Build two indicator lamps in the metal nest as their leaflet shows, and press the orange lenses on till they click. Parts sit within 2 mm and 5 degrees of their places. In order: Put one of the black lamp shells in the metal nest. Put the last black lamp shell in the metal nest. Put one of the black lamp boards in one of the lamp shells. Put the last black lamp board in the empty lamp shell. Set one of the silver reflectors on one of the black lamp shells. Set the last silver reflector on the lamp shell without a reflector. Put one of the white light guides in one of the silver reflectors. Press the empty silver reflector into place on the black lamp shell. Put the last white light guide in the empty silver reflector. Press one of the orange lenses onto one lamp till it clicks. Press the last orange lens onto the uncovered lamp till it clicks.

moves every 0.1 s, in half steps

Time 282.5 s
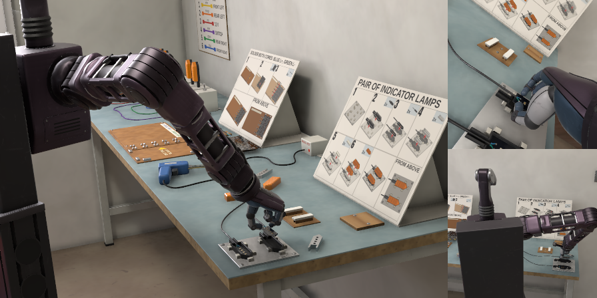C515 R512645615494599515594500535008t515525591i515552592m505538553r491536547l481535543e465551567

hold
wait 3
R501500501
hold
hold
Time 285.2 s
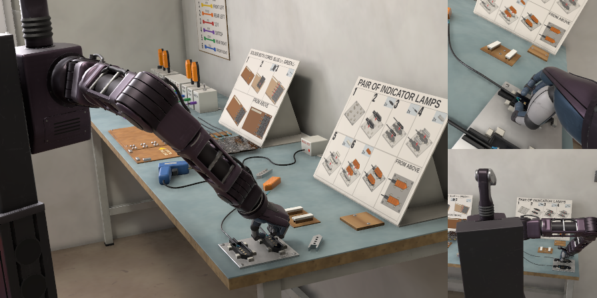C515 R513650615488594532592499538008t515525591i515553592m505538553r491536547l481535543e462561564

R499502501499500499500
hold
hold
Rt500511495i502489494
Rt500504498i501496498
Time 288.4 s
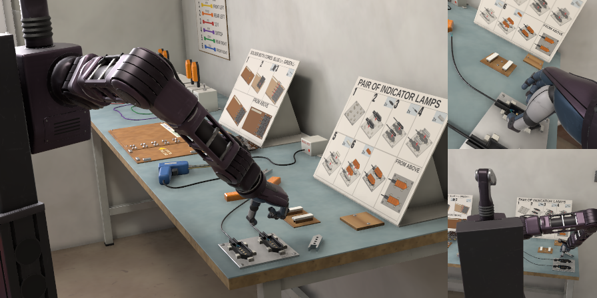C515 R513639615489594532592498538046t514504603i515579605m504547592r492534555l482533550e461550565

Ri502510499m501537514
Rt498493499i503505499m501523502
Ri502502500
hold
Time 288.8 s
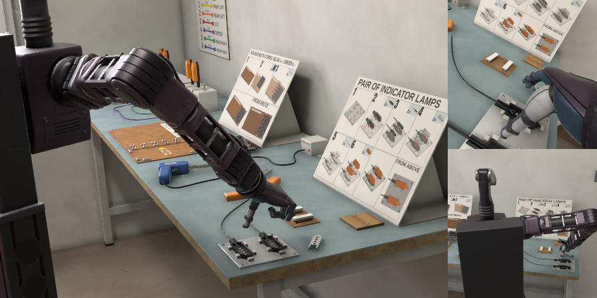C515 R513639615489594532592498538081t513490603i518589604m505586606r492534555l482533550e461550565

Rt500502501i501498501m500499500
R500498506494504497500t500512501i500488501m500488500
R503494508487510494500
R509492511477514487500t500511501i500489500m500489500
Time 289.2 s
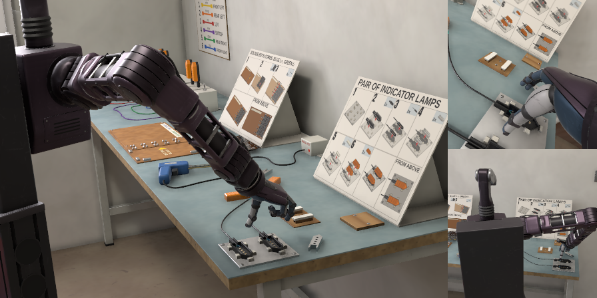C515 R514639615491595529593498536074t512495604i520581606m505582606r492534555l482533550e462548566

R518492516466520481500t500506499i500489500m500488500
R534494519465530479500t500505499i500490500m500490500
R552494520468540479500t500509500i500496500m500495500
R567498503478548486500t500504500i500497500m500498500
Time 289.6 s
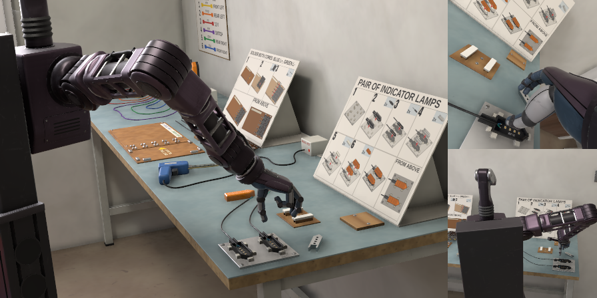C515 R522637618510599504598490515049t512507605i520568605m505568605r492534555l482533550e470549571

R574504483493554496500t500503500
R565510472502550504500t500502500
R547514472505542512500i500499500m500498500
R528518477504530514500t501511499i500495500m500494499r500500498l501500498
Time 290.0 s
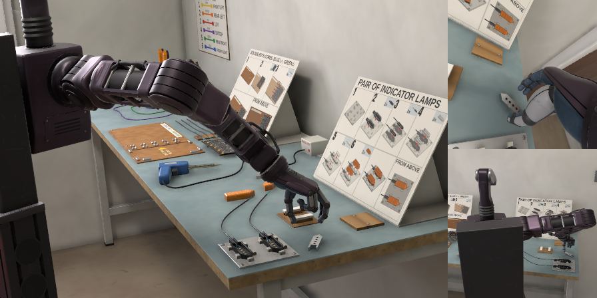C515 R535640613506600499598494479044t512511605i520567605m505567606r492534555l482533550e476557575

R516520485502520513500t501505499i500497499m500497499r500499500l501500500
R508514494502512507500t500499500i500501500m500502500
R501506499r500500501l500500501
R499500501
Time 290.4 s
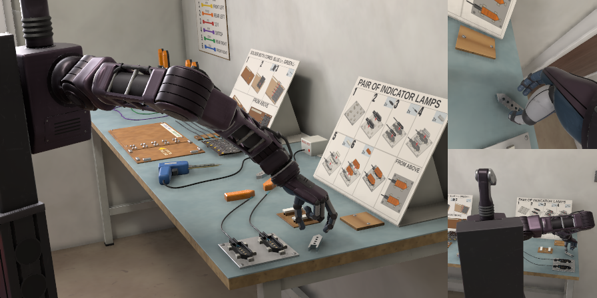C515 R537643611500600500595500469040t513513605i520566605m505566605r492534555l482533550e477560576

hold
Rt500502500i500499500m500499500
R500504503t500506500i500495500m500495500
R501514501t500506500
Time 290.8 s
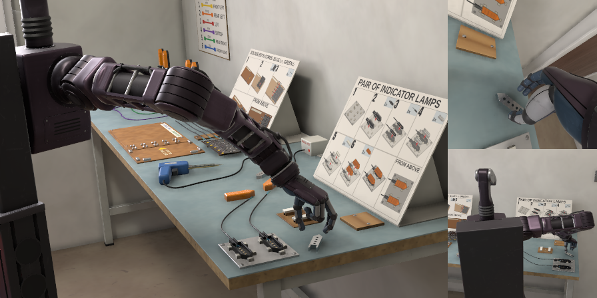C515 R538644611500600500595500469036t512516605i520564606m505564605r492534555l482533550e477561576

R501520501t500505500i500495500m500495500
R500522503t500505500i500494500m500495500
R499522501t500505500i500494500m500495500
R499518501t500505500i500494500m500495500
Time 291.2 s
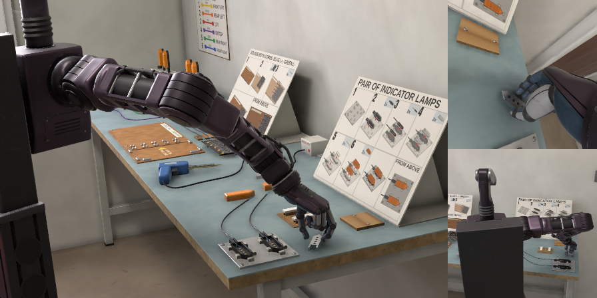C515 R538648611500600500595500469024t513521605i520557606m505558605r492534555l482533550e479563577

R499512501t500505500i500494500m500495500
R499508501t500505500i500494500m500495500
Rt500506500i500500499m500495500
Rt500503499i500497499m500499500
Rt501510497i499494498m500497498r500500499l500500499
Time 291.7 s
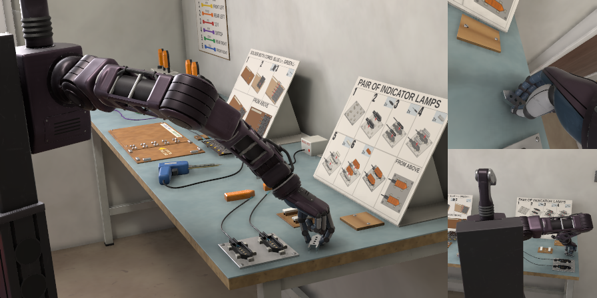C515 R538650611500600500595500469017t513524606i520554606m505554606r492534555l482533550e479565578

Rt502516494i499490497m500493496r500500497l500500498
R499498501t502519493i498489497m500491496l501500498
R499494501l501500498
R497482500m499492497r500500498l501500498
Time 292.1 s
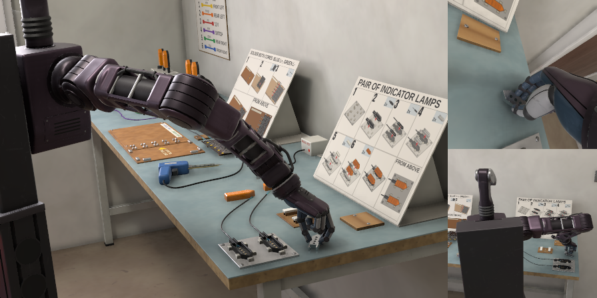C515 R538649611500600500595500469013t513527604i520552605m506553605r492534553l483533548e479564578

R496468499r500500498
R490450496499492499500t503515495r500500498l500500498
R480432490498476496500
R466432483497460492500t503516494m500494498r500500498l500500498
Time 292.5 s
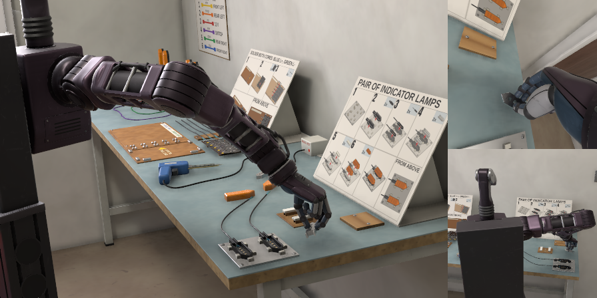C515 R536642610501600499597499474009t512529604i519549605m505551604r492534551l483533546e475556574

R458442478495450490500
R450458474494446489500
R448470475492444491500i499492497m499493497r500501498l500501499
R446480473491444495500
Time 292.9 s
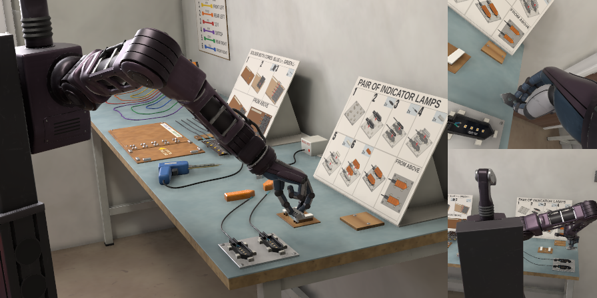C515 R527630605510599497599490511009t511529604i519549605m506551604r492534549l482533545e463541569

R443486471490442496500
R440490471490442496500
R439494469489444498500
R445498472487444499500r499501499l500501499
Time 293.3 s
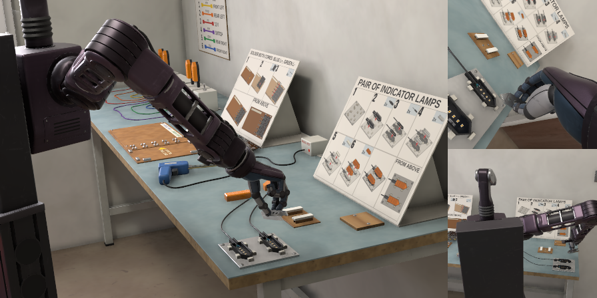C515 R513627597516599494582490557009t511529604i520549605m505551604r492535548l482534544e449537563

R455500476487444502500
R461500478488446505500
R465500482489450506500
R471500485490456505500
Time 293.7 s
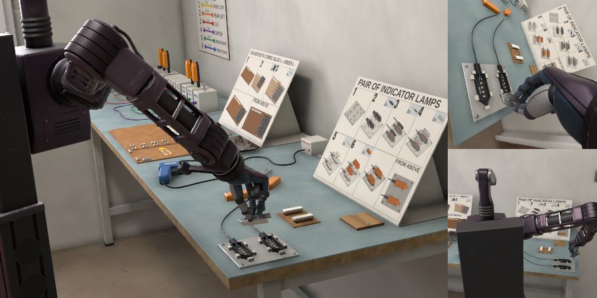C515 R504627592517598492553498585009t511529604i520549605m505551604r491535547l482535543e443536561

R475500486493462505500
R481500491495472503500
R486500495496480502500e497506497
R491498498497488503500e497506497
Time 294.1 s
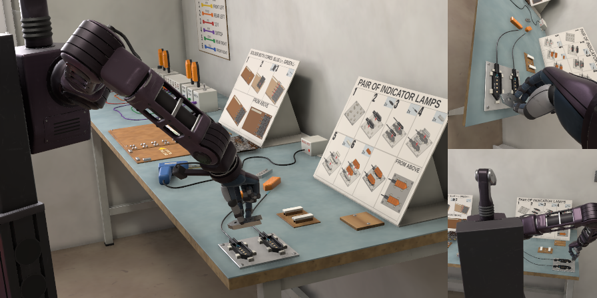C515 R500627589517598492532503595009t511529604i520549605m505551604r491535547l482535543e441537561

hold
hold
R500500503
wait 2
R500500506
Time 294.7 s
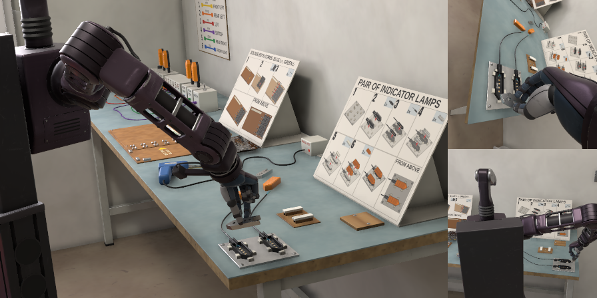C515 R499627589516598491530503595009t511529604i520549605m505551604r491535547l482535543e441537560

hold
hold
hold
B501499505
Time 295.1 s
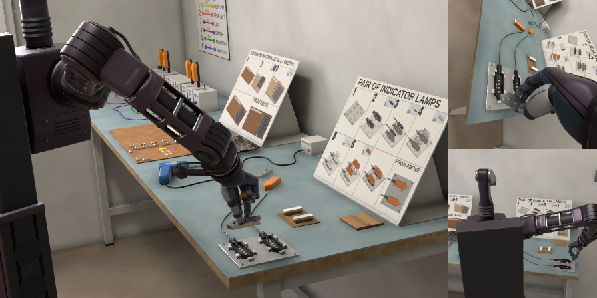C515 R499627589516598492530503595009t511529604i520549605m505551604r491535547l482535543e441537560

B504497517
B509495534
B513492549
B515490559
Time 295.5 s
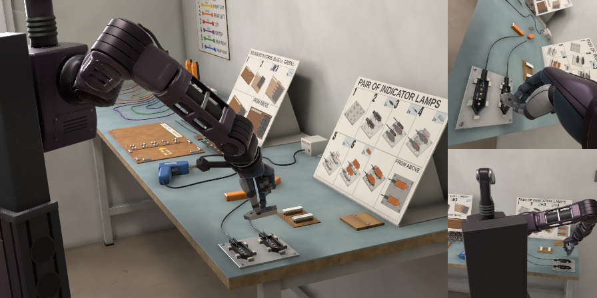C515 R511627604517598493519503598009t511529604i520549605m505551604r491535547l482535543e454537567

B516490564
B517490566
B516490562
B514491553
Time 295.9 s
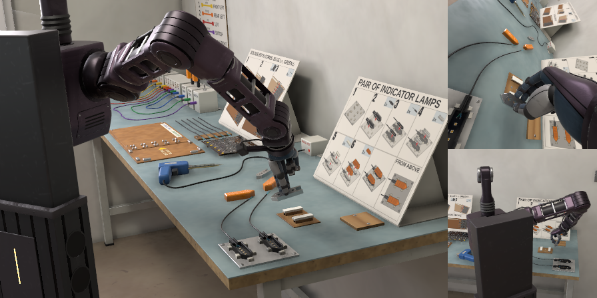C515 R525627631518598497499504600009t511529604i520549605m505551604r491535547l482535543e476537584

B511493541
B506496525
hold
hold
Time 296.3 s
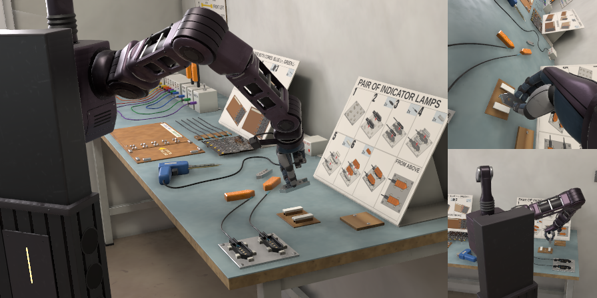C515 R529627641518598498493504600009t511529604i520549605m505551604r491535547l482535543e485537593

hold
hold
hold
hold
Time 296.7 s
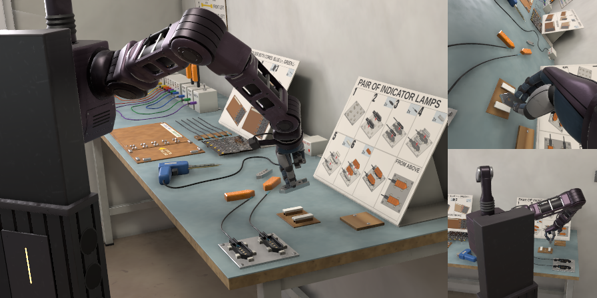C515 R529627641518598498493503600009t511529604i520549605m505551604r491535547l482535543e485537593

hold
R496500499497490497500
R491500495496478496500
R485502487491466495500
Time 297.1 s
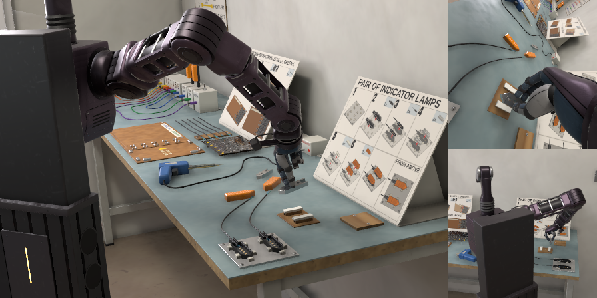C515 R528627640520598498486505599009t511529604i520549605m505551604r491535547l482535543e485537593

R476502476485454492500
R468504466481446494500
R462506461479444497500
R458506454476440500500
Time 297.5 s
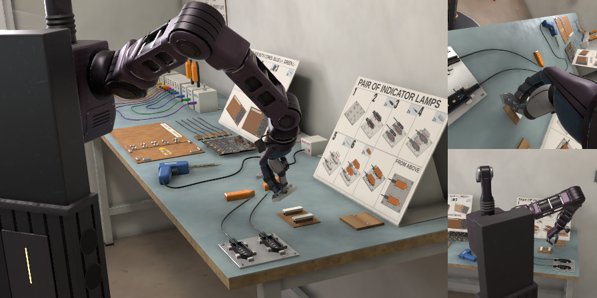C515 R521629631526596493445520581009t511529604i520549605m505551604r491535547l482535543e485534594

R455506449476440506500e503486508
R452508446476442508500e503488508
R451508443476442508500
R453510447477442511500
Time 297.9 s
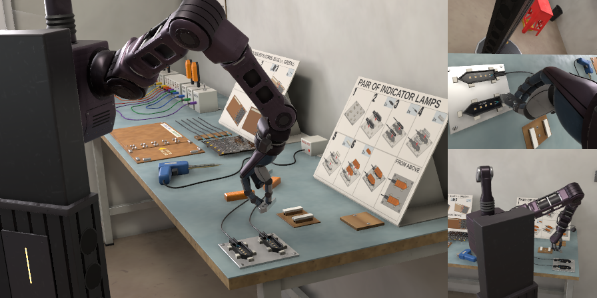C515 R511630618525596488415528545009t511529604i520549605m505551604r491535547l482535543e485530596

R456512450480442514500
R462514455486442519500
R467516459491442525500
R473520465499446526500e522524506
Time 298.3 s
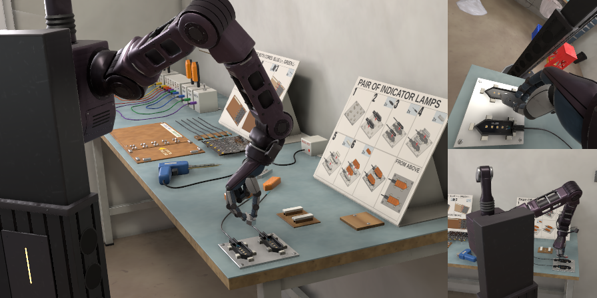C515 R502634608515598489401516502009t511529604i520549605m505551604r491535547l482535543e489530600

R477522472506450527500
R482524478508456524500
R486524485508464518500
R492524491506474511500
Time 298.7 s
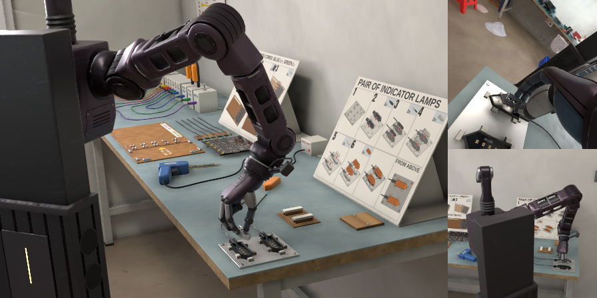C515 R499639604502600499404501472009t511529604i520549605m505551604r491535547l482535543e493536600

R496520496503482505500
R497512500501490501500
hold
R499500504500500500500
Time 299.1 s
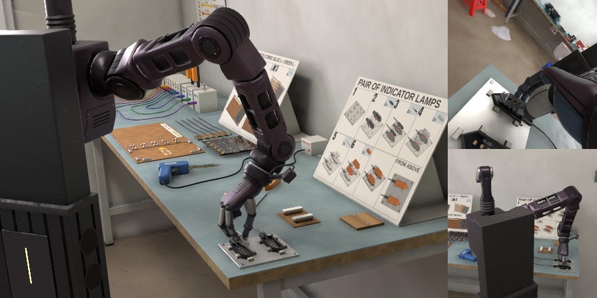C515 R498642603500600500406500466009t511529604i520549605m505551604r491535547l482535543e495538601

hold
R499498501
R497498500502506491500
R496500499503510481500
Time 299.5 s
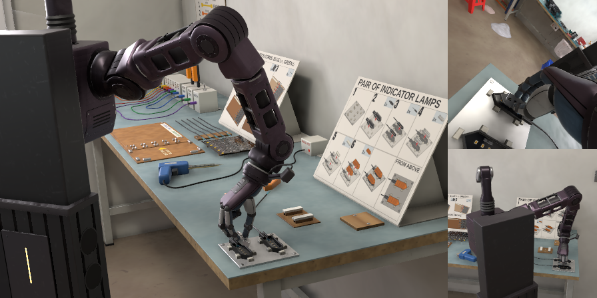C515 R498642603504600501405504469009t511529604i520549605m505551604r491535547l482535543e495537601

R496502499503510479500
R496502499505512480500
R497500500505512480500
R497502500505510480500
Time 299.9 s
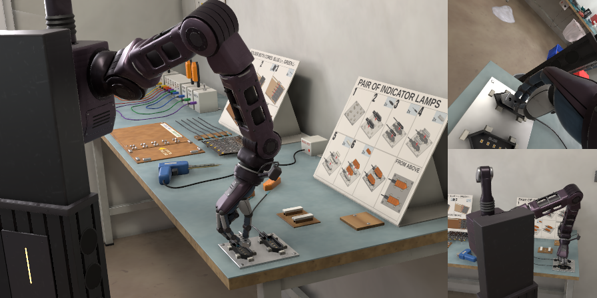C515 R498642603520598503405520477009t511529604i520549605m505551604r491535547l482535543e490534598

R497504500502506489500
R497508503e498508493
R500510503
R499510501
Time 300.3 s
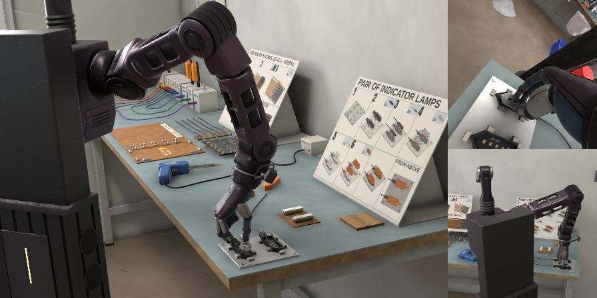C515 R498644602523597504405523479009t511529604i520549605m505551604r491535547l482535543e489534597

R499508501
R497506503
R497506503
R500504503
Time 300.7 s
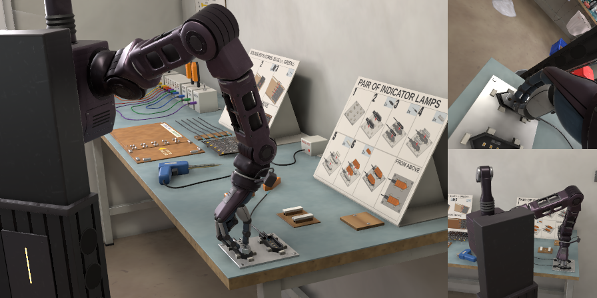C515 R498646602523597504405523479009t511529604i520549605m505551604r491535547l482535543e490536598

R500504503
hold
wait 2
R499498501t503514495i499494498m500495498r500501501
R499496501t502502499i500504500m500503500r500499502l500500501
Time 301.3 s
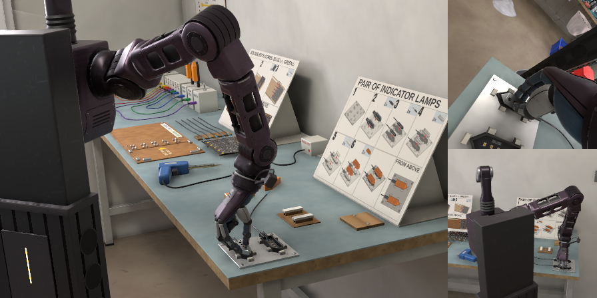C515 R498646602523597504405523479009t511529604i520549605m505551604r491536547l482535543e491536598

Rt501488501i501514501m500513501r500499505l501498505
R500494503t501483500i501517500m500515501r500498507l501498506
R500476506t500483501i500514500m500512501
R501458514499502499500t500491500i500506500r500500504l500500503
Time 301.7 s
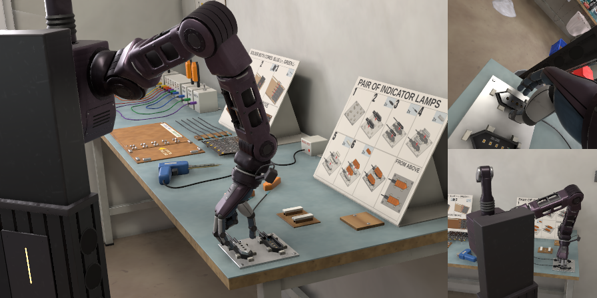C515 R498643603523597503405523479041t512513605i520566605m505566605r491534554l482533549e490534597

R502442537497506497500
R505436563493510496500
R510448594493512493500e507476522
R514466620494514489500e526496525
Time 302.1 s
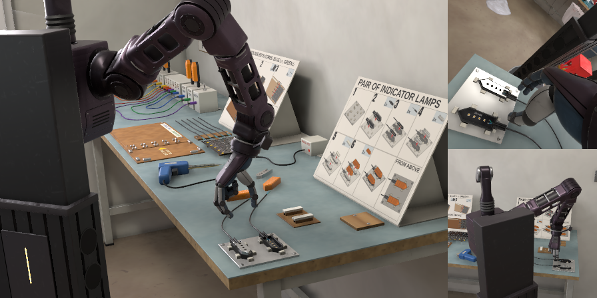C515 R500631618528596497405527485043t512512604i520567605m505567605r491534556l482533550e488526601

R514484625498516487500e540514527
R514494628503516484500e545526527
R514498628512518484500e542536522
R513500630522520485500e538542518
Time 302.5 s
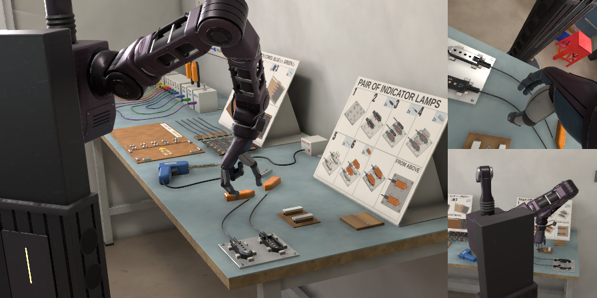C515 R504629646538593497407538498043t512512604i520567605m505567605r491534556l482533550e497531607

R513500630529520491500e536550514
R514500628534520498500
R516500627533520502500
R516500629532522507500
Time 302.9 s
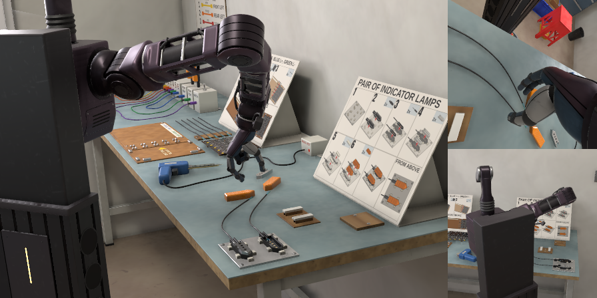C515 R507629673539591511409536521043t512512604i520567605m505567605r491534556l482533550e505542611

R517500628529522513500
R517500631525522517500
R519500629515520522500
R519500632507520528500
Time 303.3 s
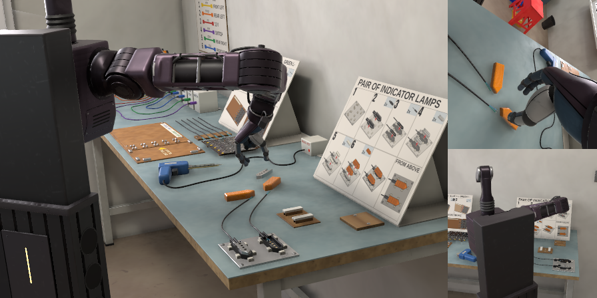C515 R511629701528594519410519539043t512512604i520567605m505567605r491534556l482533550e513560622

R517502631500518527500
R517504631494516527500
R518514624489516525500e506580629
R515526612484514524500e496556633
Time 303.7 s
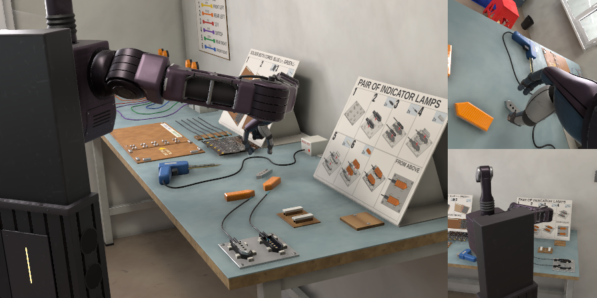C515 R515632727509599510413503550043t512512604i520567605m505567605r491534556l482533550e517581646

R509536589483512519500e490532617
R505544563485510514500e487514593
R503542535492508506500e490506556
R502534515496504502500e493506529
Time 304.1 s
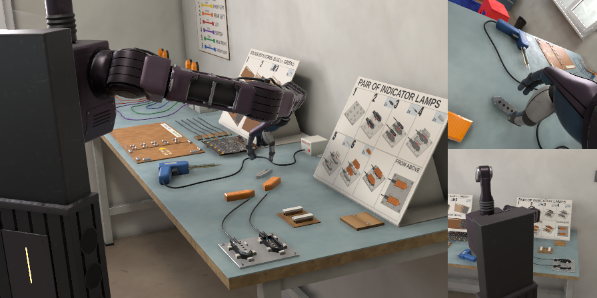C515 R516640738500600500416500555043t512512604i520567605m505567605r491534556l482533550e515585667

R500520503
R499506501
hold
hold
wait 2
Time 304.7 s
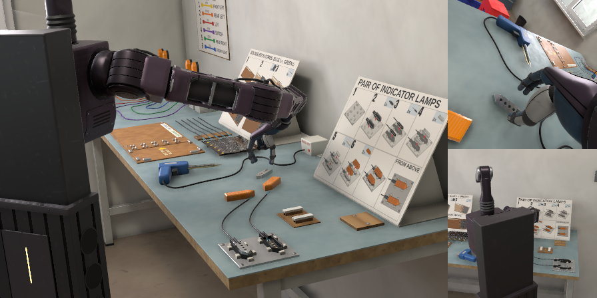C515 R516642739500600500417500555043t512512604i520567605m505567605r491534556l482533550e514586668

R497498497
R497498495
hold
hold
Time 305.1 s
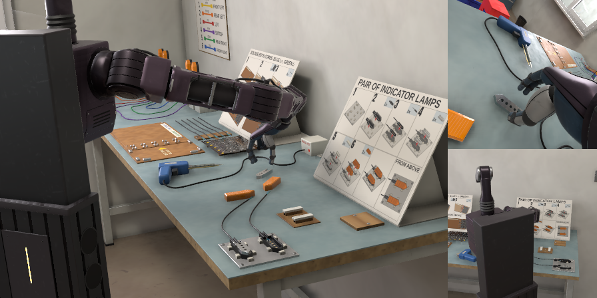C515 R516642738500600500417500555043t512512604i520567605m505567605r491534556l482533550e515586667

hold
R499508499500502500500t500506500i500495500m500495500
R498518496
R498524496i500495500m500495500
